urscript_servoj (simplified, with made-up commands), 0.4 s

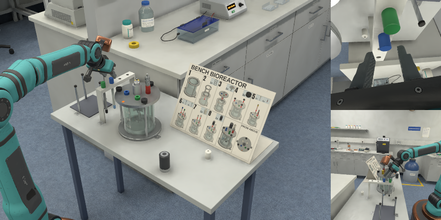R joints -38 -10 113 0 40 0, 554 382 222, 49 38 -79, -61 79 0, 38. Camera -20 -1125 1072, 41 73 -55, 86 -51 -3
servoj([-0.6606, -0.1785, 1.9651, -0.0052, 0.6896, 0.0017])
rq_move(168)

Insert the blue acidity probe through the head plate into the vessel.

servoj([-0.6609, -0.1496, 1.9915, -0.0067, 0.6344, 0.0028])
rq_move(167)
